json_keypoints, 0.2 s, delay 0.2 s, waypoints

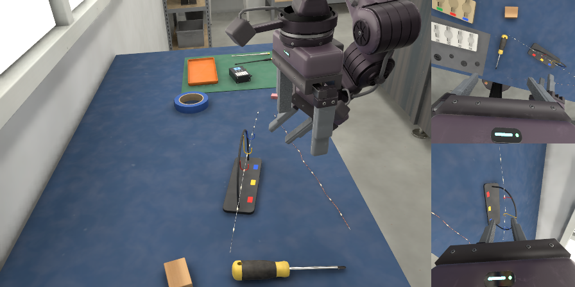R 447 -231 1021, 58 -33 -75, 72 -24 66, 34. L 497 -48 1152, 0 0 -100, 0 -100 0, 110. Camera 698 374 1428, -15 -82 -55, -97 22 -7
{"right": {"points": [378.3, -190.8, 1110.1, 428.1, -224.4, 1002.8, 466.6, -237.2, 1038.2]}, "left": {"points": [497.5, -47.8, 1272.2, 497.2, -112.6, 1152.1, 497.3, 17.4, 1152.3]}}

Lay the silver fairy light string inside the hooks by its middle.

{"right": {"points": [368.8, -185.0, 1121.1, 390.1, -211.4, 989.0, 482.9, -243.1, 1074.0]}, "left": {"points": [497.6, -48.3, 1272.5, 497.5, -113.2, 1152.4, 497.5, 16.8, 1152.5]}}
